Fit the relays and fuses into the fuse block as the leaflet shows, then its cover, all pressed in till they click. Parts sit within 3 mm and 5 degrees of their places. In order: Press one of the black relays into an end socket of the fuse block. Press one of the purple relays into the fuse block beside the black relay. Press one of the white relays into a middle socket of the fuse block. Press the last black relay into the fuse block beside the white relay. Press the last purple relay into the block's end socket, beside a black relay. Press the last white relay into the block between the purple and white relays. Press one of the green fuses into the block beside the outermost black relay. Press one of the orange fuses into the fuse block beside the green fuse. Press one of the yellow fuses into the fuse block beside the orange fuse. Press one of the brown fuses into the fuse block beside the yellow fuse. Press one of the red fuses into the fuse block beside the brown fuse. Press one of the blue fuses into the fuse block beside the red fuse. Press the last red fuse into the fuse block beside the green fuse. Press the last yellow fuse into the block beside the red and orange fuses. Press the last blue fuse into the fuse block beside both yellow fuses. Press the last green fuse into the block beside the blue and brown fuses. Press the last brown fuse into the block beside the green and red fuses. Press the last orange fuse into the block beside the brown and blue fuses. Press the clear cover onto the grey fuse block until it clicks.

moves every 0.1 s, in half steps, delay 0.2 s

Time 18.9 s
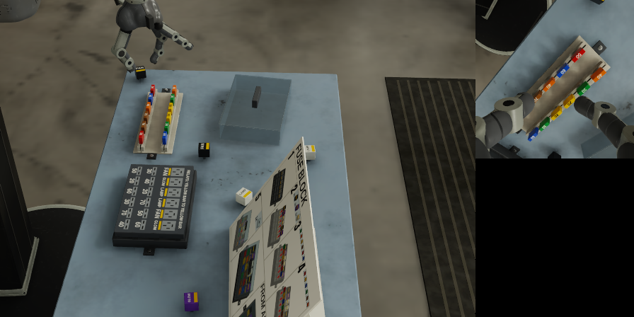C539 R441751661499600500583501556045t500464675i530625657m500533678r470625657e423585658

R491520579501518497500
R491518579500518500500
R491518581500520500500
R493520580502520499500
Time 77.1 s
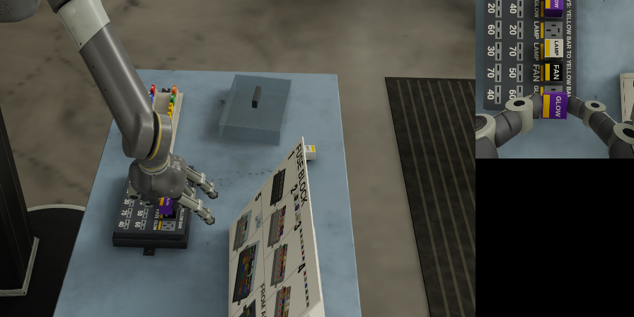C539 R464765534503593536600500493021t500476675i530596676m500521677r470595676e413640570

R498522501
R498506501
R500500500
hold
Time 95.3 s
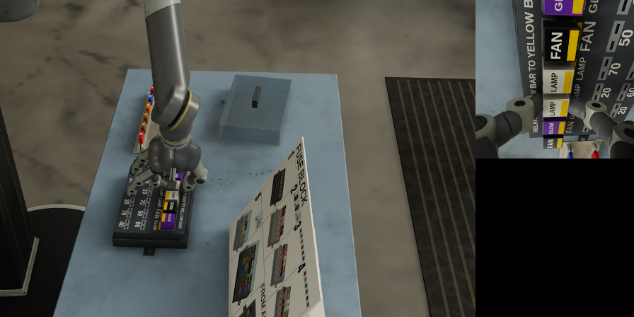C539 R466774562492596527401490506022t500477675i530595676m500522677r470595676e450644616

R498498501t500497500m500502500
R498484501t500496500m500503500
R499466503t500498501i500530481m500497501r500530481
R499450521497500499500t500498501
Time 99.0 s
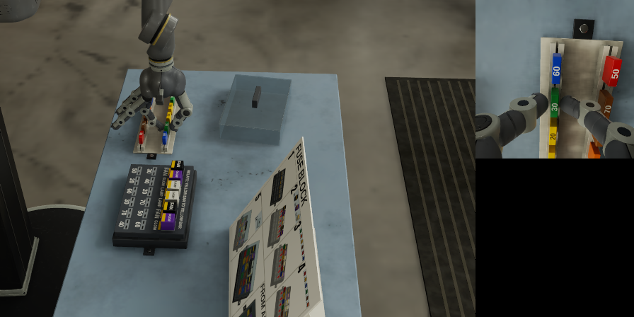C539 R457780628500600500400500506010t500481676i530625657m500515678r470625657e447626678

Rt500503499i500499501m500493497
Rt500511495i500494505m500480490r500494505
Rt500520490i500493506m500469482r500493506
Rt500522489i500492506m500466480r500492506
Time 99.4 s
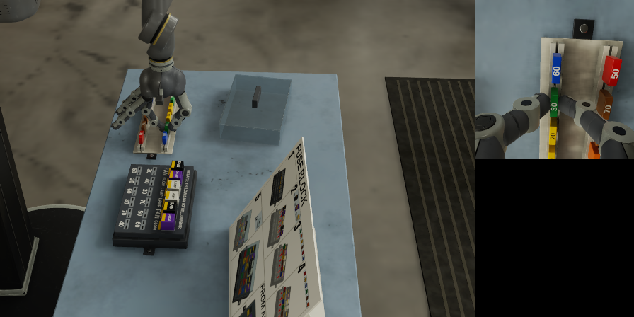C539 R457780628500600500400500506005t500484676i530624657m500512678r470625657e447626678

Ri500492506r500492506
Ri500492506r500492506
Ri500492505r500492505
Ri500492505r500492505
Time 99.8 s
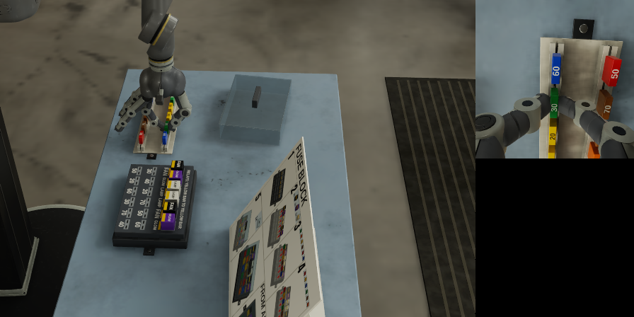C539 R457780628500600500400500506002t500485675i530614665m500511677r470615665e447626678

Ri500492505r500492505
Ri500492505r500492505
R500496500i500492505r500492505
R500482500i500494503r500492504
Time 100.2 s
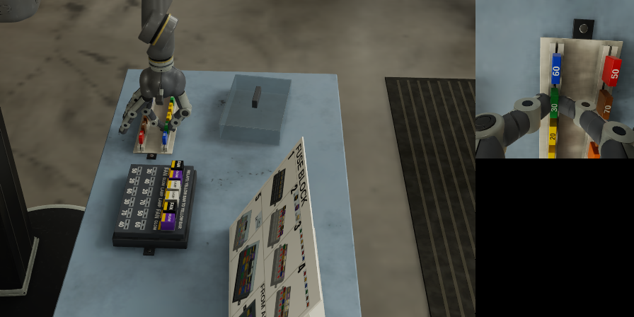C539 R457780628500600500400500506002t500485675i530605671m500511677r470605671e447626678

R500464500
R499442498
R498428492i500497501r500498501
R497430470
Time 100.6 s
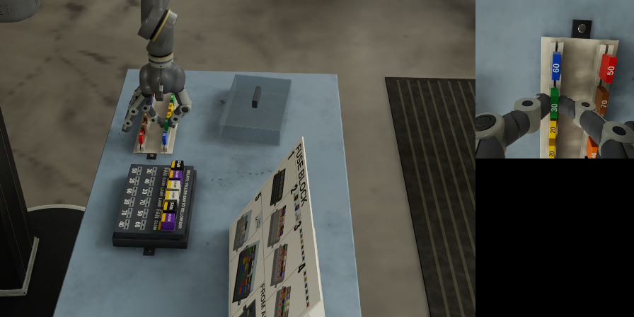C539 R457774628500600500400500506002t500485675i530597675m500511677r470596676e444619678

R494444445
R492468420
R490490403
R490500399
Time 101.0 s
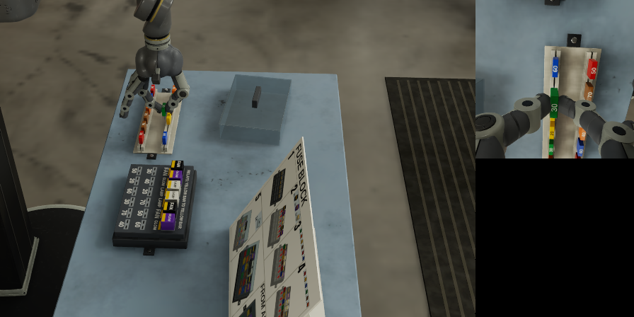C539 R456760619500600500400500506002t500485675i530595676m500511677r470595676e441610672

R490500399
R489500399
R490504403
R493522424
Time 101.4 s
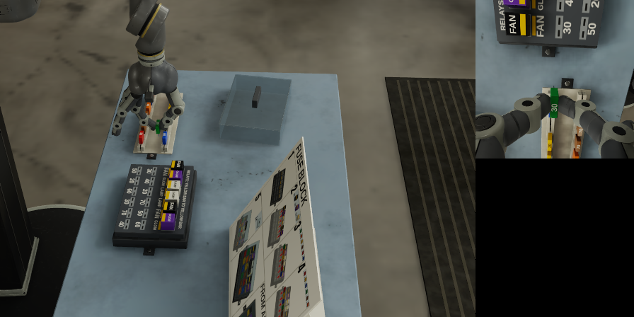C539 R454760597500600500400500506002t500485675i530595676m500511677r470595676e446614655

R495540447e520544458
R496544473
R499538494
R500522500
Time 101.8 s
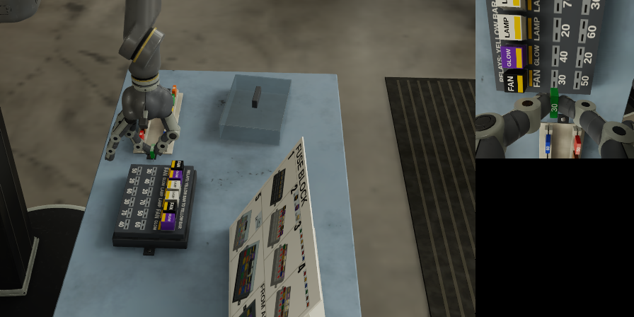C539 R452766582500600501400500506002t500485675i530595676m500511677r470595676e450622644

R500506500
hold
hold
R500500500
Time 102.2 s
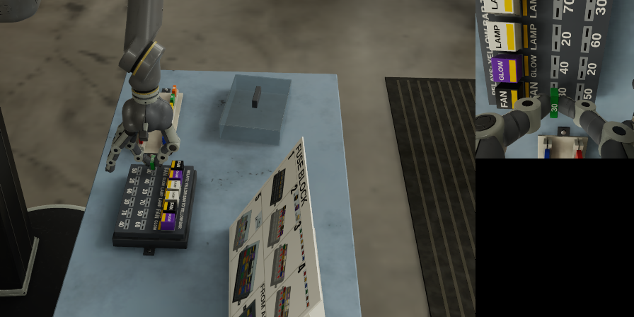C539 R452770581500600500400500506002t500485675i530595676m500511677r470595676e451624643

R499502498
R499506498
R500508500
R501510502
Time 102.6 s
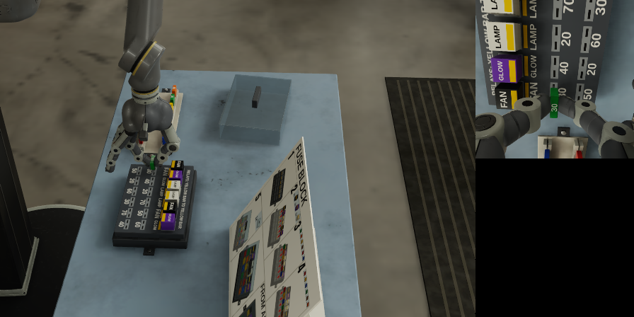C539 R452771581500600500400500506002t500485675i530595676m500511677r470595676e451625643

R500510500
hold
hold
R500508500
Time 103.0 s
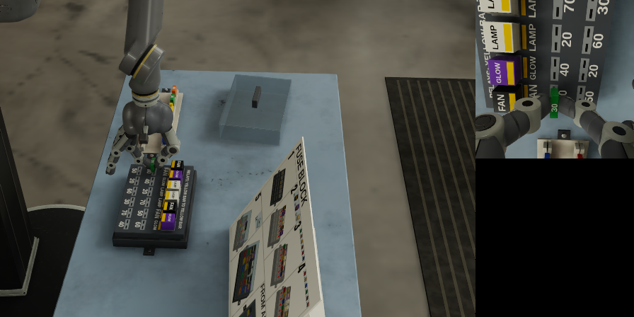C539 R452772581500600500400500506002t500486675i530595676m500511677r470595676e451626642

R500514500
R500518500
R500520500
R500522500
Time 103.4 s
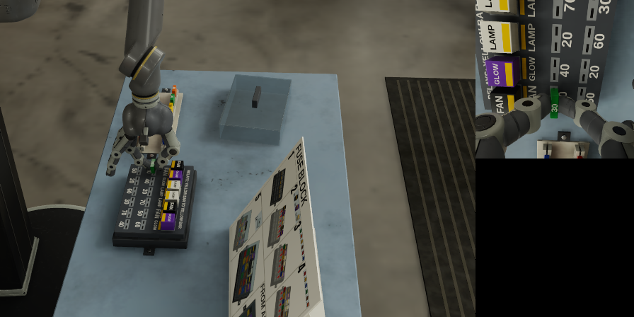C539 R452774581500600500400500506002t500486675i530595676m500511677r470595676e452627642

R500524500
hold
hold
R500510500
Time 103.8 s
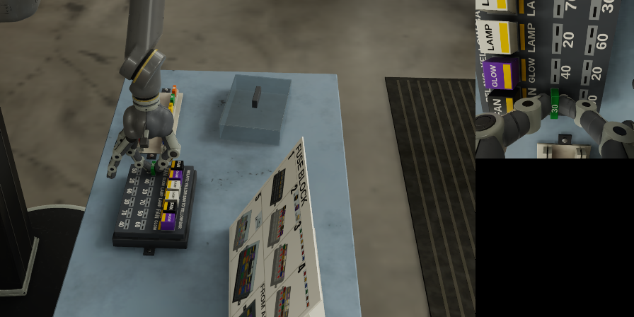C539 R452775581500600500400500506002t500486674i530595676m500511677r470595676e452628642

R498502501
R500498500
R499494498
hold
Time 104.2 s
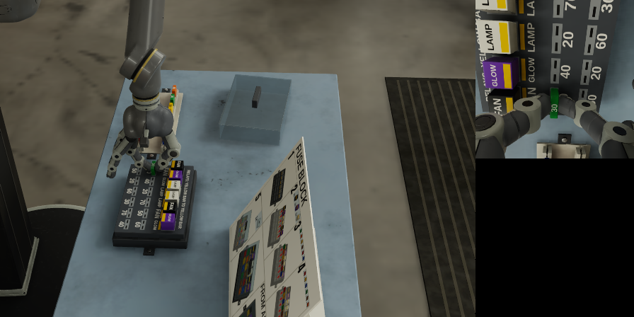C539 R452775581500600500400500506002t500486675i530595676m500511677r470595676e452628642

hold
R497498499t500516493m500474487
R497500499t500506498m500491496
Rt500499500m500501500
R497498499t500498500m500502500
R497482499t500498500m500502500
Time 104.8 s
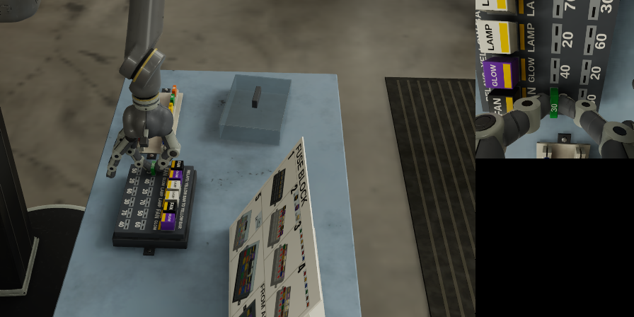C539 R452775581500600500400500506004t500484675i530595676m500512678r470595676e452627642

R497462503t500501499m500499499
R497446526t500496499i500502499m500505500r500502499
R495442551t500495500i500515492m500507500r500516492
R490462578i500520489r500520488
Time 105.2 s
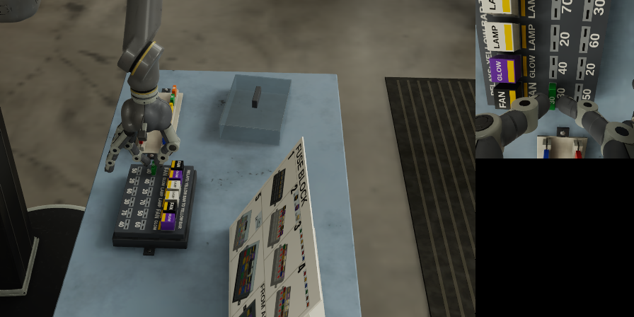C539 R451767583500600500400500506008t500482675i530595676m500514677r470595676e449621645

R488488598t500497501i500520488m500504501r500520487
R487500605i500515489r500514489
R486500608i500510492r500510492
R485500606m500501500r500505496
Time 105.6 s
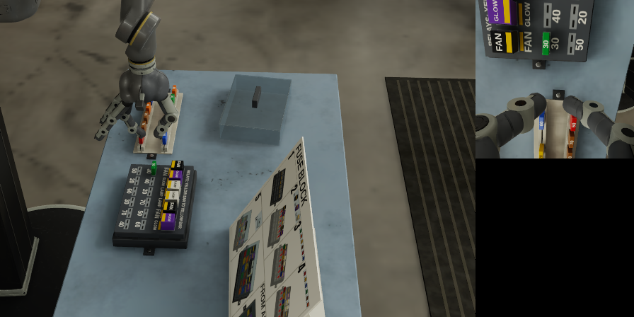C539 R449762603500600500400500506019t500478675i530619662m500520678r470619662e445612660

R485502606i500505496
R487502605r500503497
R487500605r500502498
R486502603i500502498
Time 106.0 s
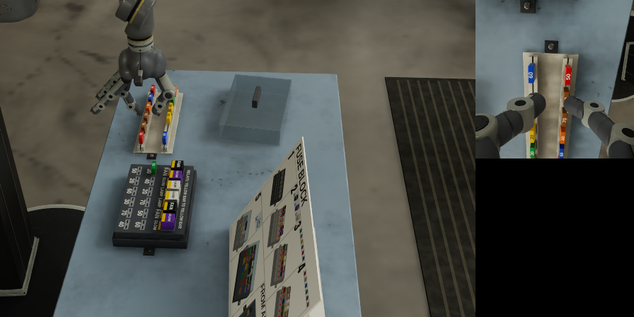C539 R446762627500600500400500506020t500477676i530623658m500521678r470623658e438607676

R487512596
R491530570e489524556
R494548545e509546542
R499556521
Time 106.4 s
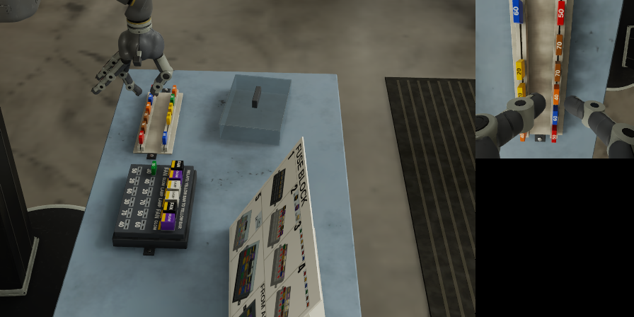C539 R443765647500600500400500507020t500477676i530623659m500521678r470624657e433608690

R500554504
R500548500
R499538498
R500522500
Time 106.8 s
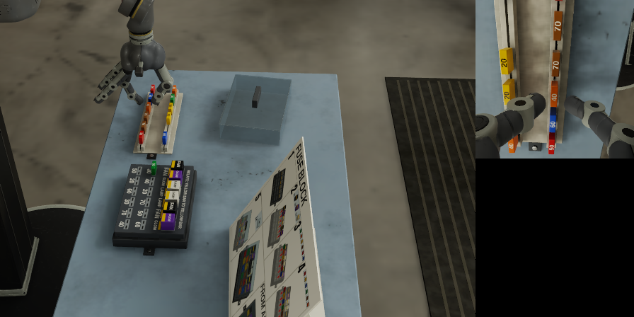C539 R443777650500600500400500506020t500477676i530623659m500521678r470625657e437620694

hold
hold
hold
Rt500504500i500502498m500496500
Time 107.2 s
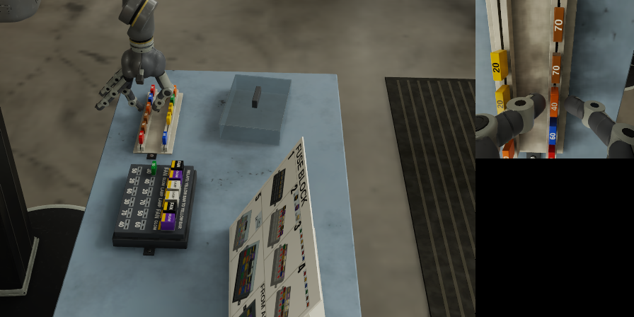C539 R443780650500600500400500506020t500477676i530623659m500521678r470625657e438623695

Rt500505500m500495500
Rm500495500
Rt500505500m500495500
Rt500505500m500495500
Rm500495500
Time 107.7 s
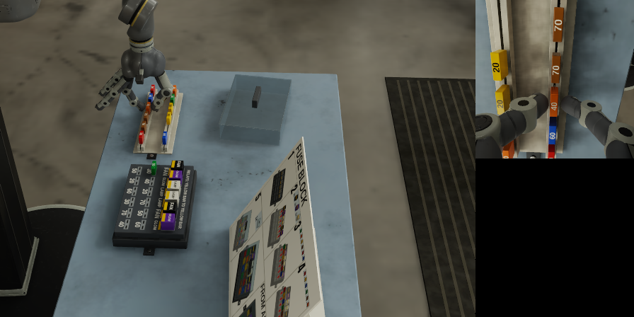C539 R443780650500600500400500506011t500482676i530622659m500516678r470625657e438623695

Rt500502500m500498500
Rt500507497i500501499m500487494r500497502
Rt500516492i500498502m500474486r500493506
Rt500522488i500494505m500466480r500493506
